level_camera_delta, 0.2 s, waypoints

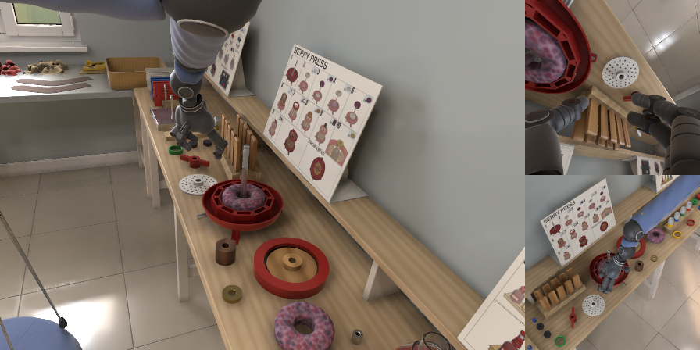R -138 501 994, 8 88 46, -92 -12 38, 66, tips 0 -51 176, 15 39 169, -15 34 163. Base. Camera 1452, 4 50 86, 100 -8 0

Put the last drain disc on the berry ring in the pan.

R487520543503483501485t500512487i500493491m500498498 B500500500
